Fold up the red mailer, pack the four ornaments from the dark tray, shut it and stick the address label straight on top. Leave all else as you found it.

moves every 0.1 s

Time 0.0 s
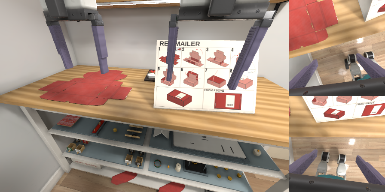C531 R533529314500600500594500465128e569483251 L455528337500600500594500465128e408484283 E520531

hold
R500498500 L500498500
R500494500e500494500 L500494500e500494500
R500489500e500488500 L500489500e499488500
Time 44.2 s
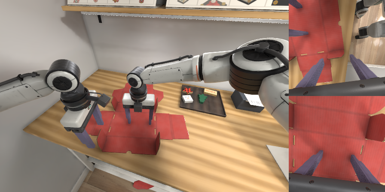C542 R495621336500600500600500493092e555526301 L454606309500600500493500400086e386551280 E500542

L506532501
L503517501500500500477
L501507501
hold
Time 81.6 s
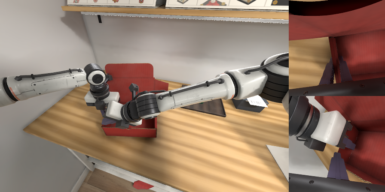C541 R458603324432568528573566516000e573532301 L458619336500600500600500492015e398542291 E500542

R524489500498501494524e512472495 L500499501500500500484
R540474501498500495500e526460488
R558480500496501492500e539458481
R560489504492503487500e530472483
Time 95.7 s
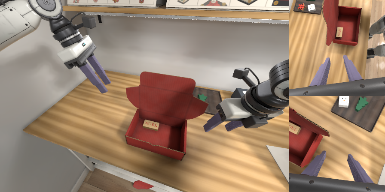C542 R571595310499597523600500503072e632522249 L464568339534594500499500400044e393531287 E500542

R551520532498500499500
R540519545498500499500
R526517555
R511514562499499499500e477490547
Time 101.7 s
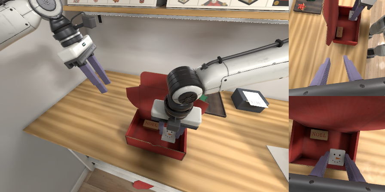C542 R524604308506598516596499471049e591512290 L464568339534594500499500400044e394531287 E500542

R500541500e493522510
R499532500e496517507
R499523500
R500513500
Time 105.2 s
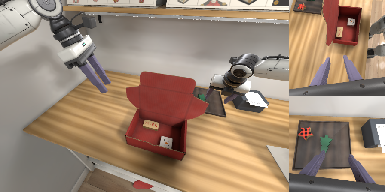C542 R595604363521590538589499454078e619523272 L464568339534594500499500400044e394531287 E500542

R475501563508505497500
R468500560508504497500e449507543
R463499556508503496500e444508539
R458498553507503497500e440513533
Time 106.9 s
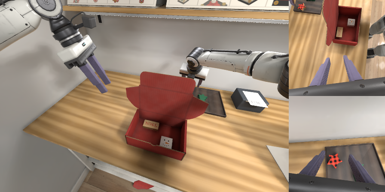C542 R574606396529583547585500447078e584531298 L464568339534594500499500400044e394531287 E500542

R501531499
R500526500
R500516499
R502507499
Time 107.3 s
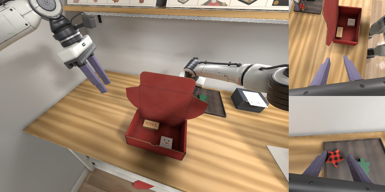C542 R574617395530583547585500447068e583537298 L464568339534594500499500400044e394531287 E500542

R505502497
R506501496
R506500496
R503501498
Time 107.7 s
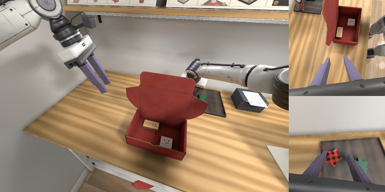C542 R576617394529583547585500447068e585537297 L464568339534594500499500400044e394531287 E500542

R501504500e500499500
R500506500500500500477e498501501
R500504500e499501501
Re499501501
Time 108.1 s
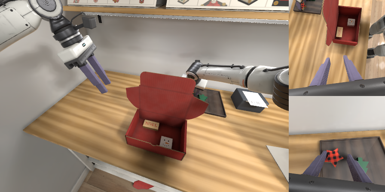C542 R577619394529583548585500447068e585537297 L464568339534594500499500400044e394531287 E500542

hold
hold
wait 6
R500500499
hold
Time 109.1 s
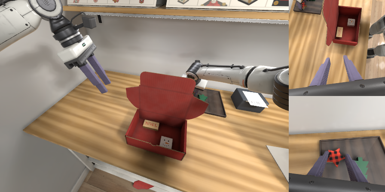C542 R577619394529583548585500447055e585537297 L464568339534594500499500400044e394531287 E500542

hold
hold
R501485500
R504470497
R516466484
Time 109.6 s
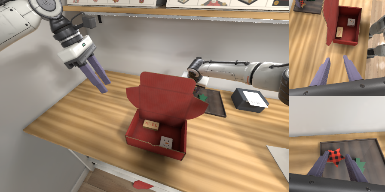C542 R577613393530583548585500447055e588534296 L464568339534594500499500400044e394531287 E500542

R529473470e542473478
R537483460498500501500e548477470
R537493452496501502500e548485465
R532499447493501504500e544490463
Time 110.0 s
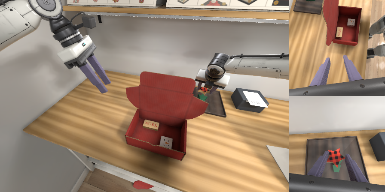C542 R591605377528584546585500447055e607524284 L464568339534594499499500400044e394531287 E500542

R525500444491500505500
R518500440488500506500
R511499437488500507500
R503497436489500506500e526500462
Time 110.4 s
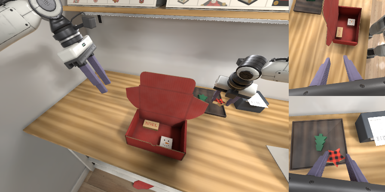C542 R599604351520592534585501448055e623523266 L464568339534594499499500400044e394531287 E500542

R495495437490500505500e521501465
R487493440493501503500e517503468
R481491443e514506471
R473489446e509503479
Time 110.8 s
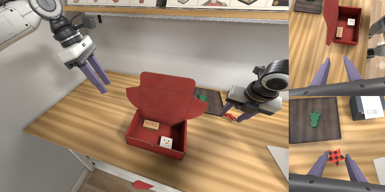C542 R594601325516595526585500447055e631525251 L464568339534594499499500400044e394531287 E500542

R466487452498500501500e503497490
R459486459
R453486466499501500500
R447486477
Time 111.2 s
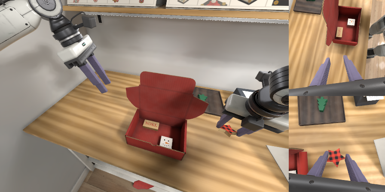C542 R577594307516595526585500447055e630521252 L464568339534594499499500400044e394531287 E500542

R443488488500501500500e464467548
R441491500502502499500e451466554
R441493509504502497500e441470554
R442496516507501496500e432477550
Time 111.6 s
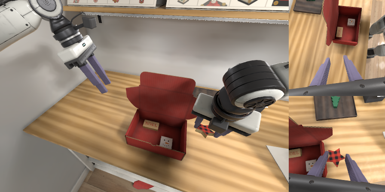C542 R552590306520594528583499444055e610507275 L464568339534594500499500400044e394531287 E500542

R444500522510501494500e426484544
R450511528513502493500e424496538
R460523530513502493500e429509531
R477535524509500495500e453520523
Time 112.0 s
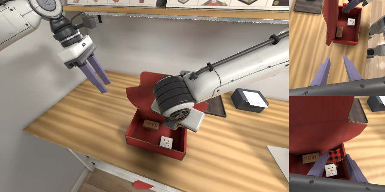C542 R532594318532585542581499441055e578505292 L464568339534594500499500400044e394531287 E500542

R493543515e477525515
R501545509e490526511
R502542507
R501534505
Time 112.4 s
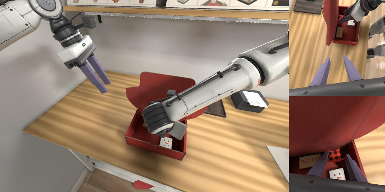C542 R530611322533583545581499442055e571516298 L464568339534594500499500400044e393531287 E500542

R500525503
R500513501
R501504500
hold
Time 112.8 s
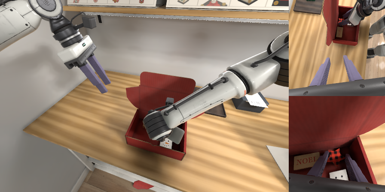C542 R530620323532583545582500442055e570521299 L464568339534594500499500400044e394531287 E500542

R500500500
R500500500500500500510
hold
R500500500
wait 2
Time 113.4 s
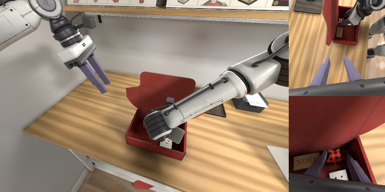C542 R531620324532583545582500442065e570521299 L464568339534594500499500400044e394531287 E500542

hold
R500497499
R499479497
R498459494e506472491
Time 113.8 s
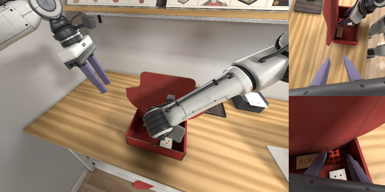C542 R530613323532583545582500442065e571519298 L464568339534594500499500400044e394531287 E500542

R498450492e507466488
R500450490499500500504e512468486
R511456482494498503500
R526465473489496507500
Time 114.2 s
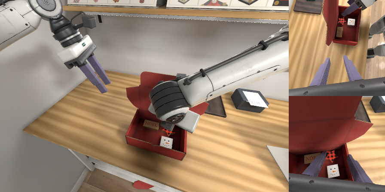C542 R533593316528587541583500444069e580505291 L464568339534594499499500400044e394531287 E500542

R542480471487495509500
R553494473486494508500
R558503479488494506500
R560508485491495504500e566528443
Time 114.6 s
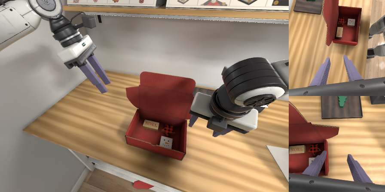C542 R555590306514595527588501452069e614509272 L464568339534594500499500400044e393531287 E500542

R561511495495496502500e553531442
R561514506498497500500e540534447
R558516519499498499500e525531461
R553517531e514521476
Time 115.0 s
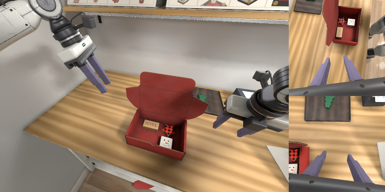C542 R577595308511596525590501456069e632523249 L464568339534594500499500400044e393531287 E500542

R546517542e503510496
R539517549e497501510
R530515555e489495526
R522513559e483493536
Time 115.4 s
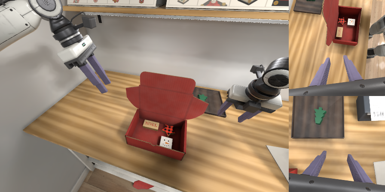C542 R595602332511596524590501456069e631525253 L464568339534594500499500400044e393531287 E500542

R513511562e478494541
R505510564e471496546
R497509564
R490507564
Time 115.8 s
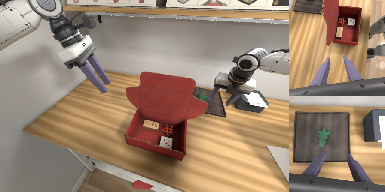C542 R596605359511597524590500456069e619523272 L464568339534594500499500400044e394531287 E500542

R483506563
R480505557
R486504535
R495502513
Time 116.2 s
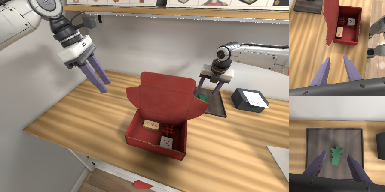C542 R590607377512596524590500456069e601528289 L464568339534594500499500400044e394531287 E500542

hold
hold
hold
R500501500
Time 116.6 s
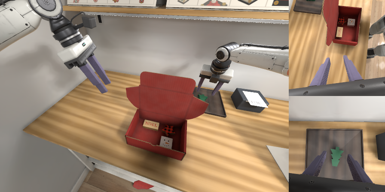C542 R590607378512596525590500456069e600528289 L464568339534594500499500400044e394531287 E500542

R500508499500499500494e499498500
R500519498e499505502
R499526499500500500500
R499528499
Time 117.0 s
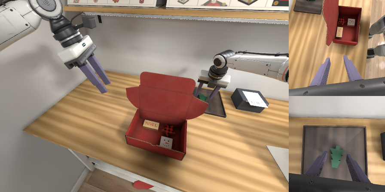C542 R590616377512596525590500456063e600531290 L464568339534594500499500400044e394531287 E500542

R500521500
R500511500
R500505500
hold
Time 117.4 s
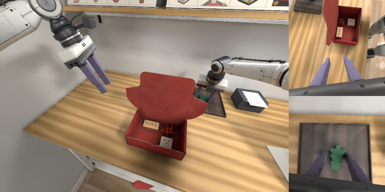C542 R590620377512596525590500456063e599534291 L464568339534594500499500400044e394531287 E500542

hold
R500499500500500500469
hold
hold
hold
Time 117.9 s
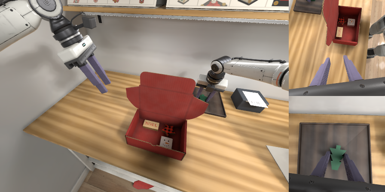C542 R589620377512596525590500456044e599534291 L464568339534594500499500400044e394531287 E500542

hold
hold
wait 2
R501486499
R502471496
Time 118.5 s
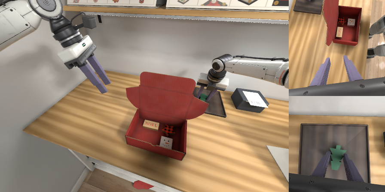C542 R590616377512596525590500456043e600533290 L464568339534594499499500400044e393531287 E500542

R509467480e523476482
R517473463500499500500e537475469
R519483450
R516492444499498500500
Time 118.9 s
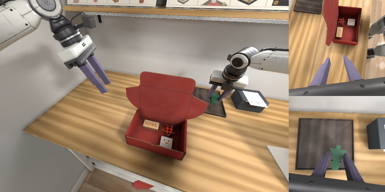C542 R596606360512596526591501458043e614524278 L464568339534594499499500400044e393531287 E500542

R511496441499497500500
R506496440498497500500e532499454
R498495440498496500500
R490493442498494500500
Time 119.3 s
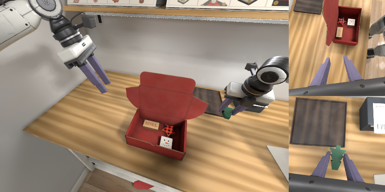C542 R597603335510596527593500463043e629524257 L464568339534594499499500400044e394531287 E500542

R481491445499489500500
R473489448499483500500
R465487453499476500500
R458486458498471500500
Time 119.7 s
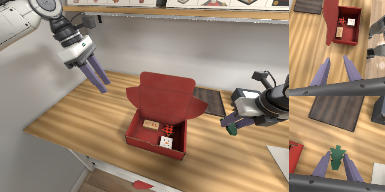C542 R584598314502596529600500492043e635529242 L464568339534594499499500400044e394531287 E500542

R451487465498466500500
R446488473499462500500e496489510
R442489482499460500500e491478523
R440491490499460500500e484473535
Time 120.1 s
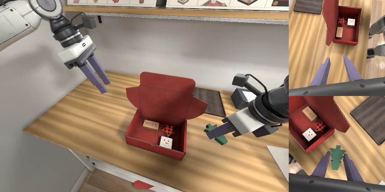C542 R560593303488596525589499546043e633525246 L464568339534594500499500400044e393531287 E500542

R438493496499460501500
R437495502499461501500
R438496506500465501500
R438498509500469501500e459486549
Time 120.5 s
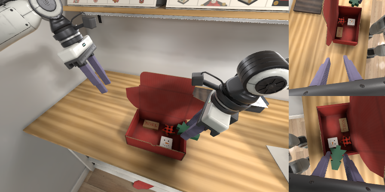C542 R534590305478596514552499585043e621515266 L464568339534594500499500400044e394531287 E500542

R439500511500474501500e454488546
R440504513500481502500e452494542
R443512515500489502500e452502538
R450523516500494501500e454508533
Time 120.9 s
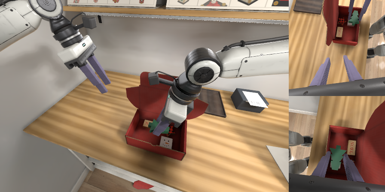C542 R510594311474596508530500595043e600512285 L464568339534594500499500400044e394531287 E500542

R468535515e467515524
R487543512e483521515
R497544508e492523510
R499541505e494521508
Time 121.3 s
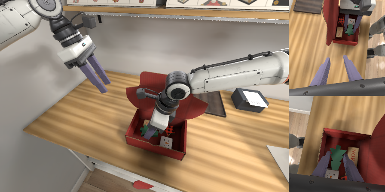C542 R504611315474596507529501596043e590519293 L464568339534594500499500400044e393531287 E500542

R499534503
R500526501
R500514500
hold
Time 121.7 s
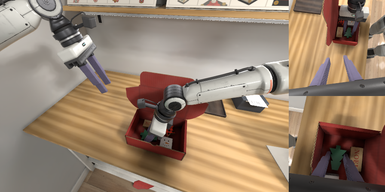C542 R504620316474596508529500596043e589525295 L464568339534594500499500400044e394531287 E500542

R500500500
hold
R500500500500500500510 L499500500500500499486
R500500500500500500509 L491499500500500497500
R500496500 L483498499499500494500
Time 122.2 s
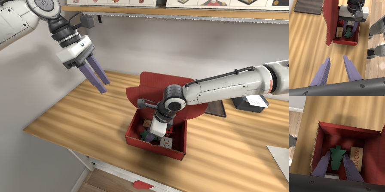C542 R504621316474596508529500596043e589525295 L463568339535594500499500400044e392531286 E500542

R500478498 L480498498499499493500
R500457496e507476492 L480497499499499493500
R500447493e508470489 L480496499499500493500
R501445491500500501478e510473487 L479498499499500493500e487502487
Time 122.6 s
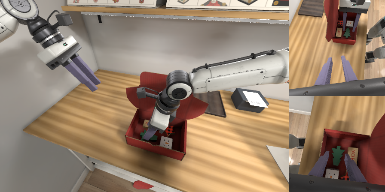C542 R504605314473596508529500596052e591517292 L454567339546589499500498400030e385534281 E500542

R506448489501498504500e523481482 L480498499499499493500
R513450488502495509500e537491475 L480496498499499494500
R522456487502491514500e551506466 L481497498498500494500
R530461487501488517500e558520458 L481497499498500493500
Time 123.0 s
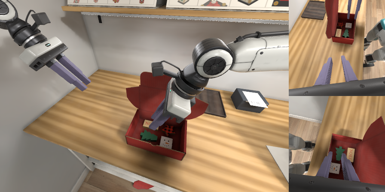C542 R510583309461592509522500598030e607513280 L445566338554584497500496400030e381535275 E500542

R535465489499484519500e556531454 L480498499499500493500
R534470491497482519500e542532460 L481497499499499494500
R522482495497488513500e522519476 L488498499
Re506507493 L496500500500500499500
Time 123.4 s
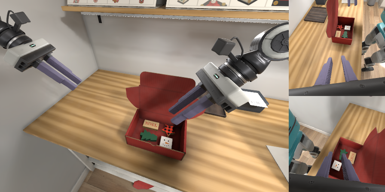C542 R522571305439579497501505600030e625524264 L437564338561579497501495400030e377537272 E500542

hold
hold
hold
R501500500
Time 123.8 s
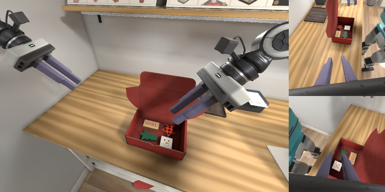C542 R523570305438579496500505600030e625524264 L437564338562579497501495400030e378537272 E500542

R501500500
R501500500
L501499499
R500500500500499500500
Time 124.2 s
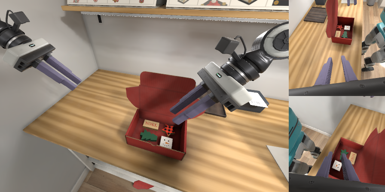C542 R523570305439579496500505600030e625524264 L438564338561579496501495400030e378537272 E500542

L500500500
R500500500500500500500
B500500496
B500500483
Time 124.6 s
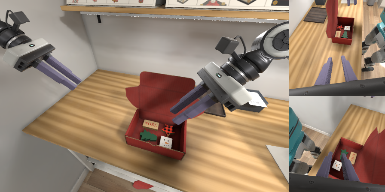C542 R523570305439579495499505600030e625524265 L437564338562579497501495400030e377537271 E500542

R501500500 B500500465
L502500501 B500500449
R502500500 B500500440
B500500437
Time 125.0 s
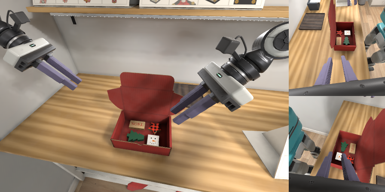C542 R523570305439579496499505600030e624524267 L438564338562579496501495400030e376537269 E500542

B500500441
B500500450
B500500465
B500500484
